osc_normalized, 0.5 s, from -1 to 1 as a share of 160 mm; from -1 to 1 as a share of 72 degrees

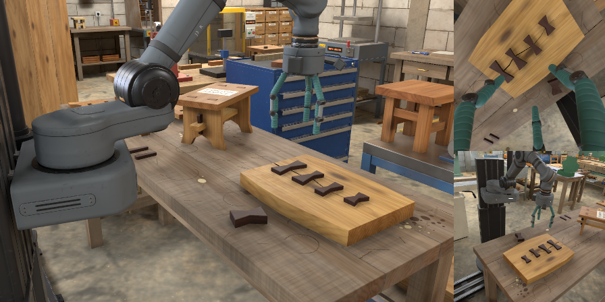R 601 145 214, -2 0 -100, 23 -97 0, 110. Base. Camera 72 -774 534, 32 88 -35, 94 -34 0

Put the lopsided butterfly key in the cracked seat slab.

done
